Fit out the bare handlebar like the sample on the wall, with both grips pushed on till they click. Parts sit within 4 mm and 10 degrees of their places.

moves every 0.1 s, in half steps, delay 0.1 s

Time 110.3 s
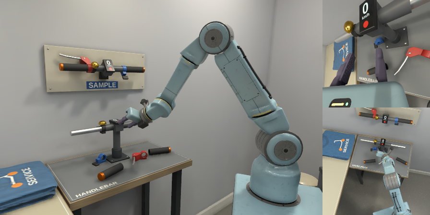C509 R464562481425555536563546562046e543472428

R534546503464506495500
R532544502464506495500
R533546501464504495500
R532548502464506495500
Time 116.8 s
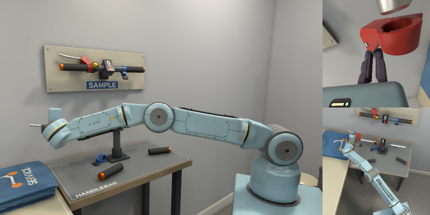C509 R388557460445509583498599488007e497538422

R509498508502498502500
R509500508
R509502506
R509500506
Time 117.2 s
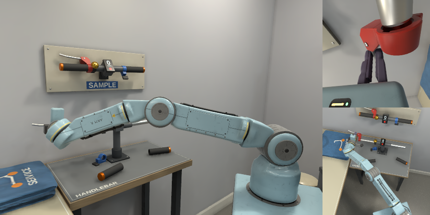C509 R390557462444508582497599488007e498534423

R509500508
R507500506
hold
hold
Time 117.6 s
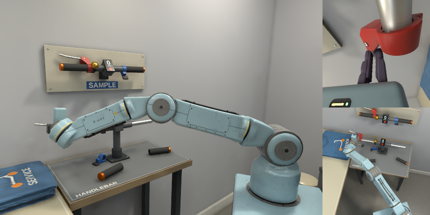C509 R391557463444508583497599488007e499531425

R502500502
R510502510493500494500
R520506522486500489500
R523510527479500481500
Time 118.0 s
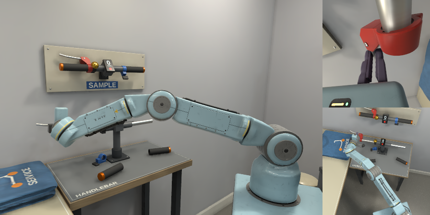C509 R393557464444512582500599485007e499529426

R523514527474500476500
R523516527470500476500
R523516527470500478500
R521516525470500478500
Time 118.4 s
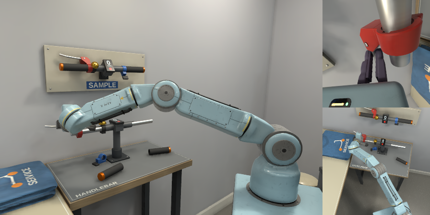C509 R398560471449537577516593466007e503521434

R524518523470500476500
R526518524470500476500
R528516522470500476500
R526514522474500478500
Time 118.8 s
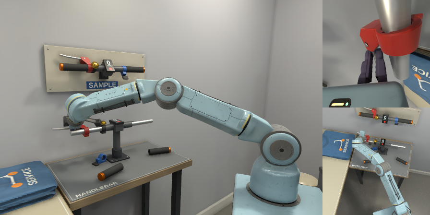C509 R403564476458562566531578446007e505520442

R526512522481500484500
R529506520489500492500
R530502522e523476535
R530500524
